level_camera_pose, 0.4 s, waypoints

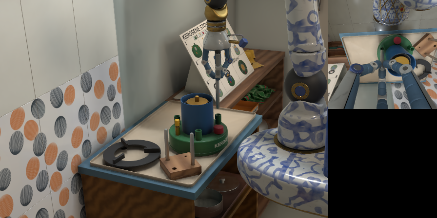R 139 583 1645, 0 100 0, -88 0 -48, 6, tips 0 -11 146, 9 5 146, -11 5 146. Base. Camera 1610, -2 39 92, 100 6 0
R535646661500600500412500452006t500500500i500500500m500500500 B500500500

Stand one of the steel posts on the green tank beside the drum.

R535649661500600500413500451000t500514492i481489487m518490488
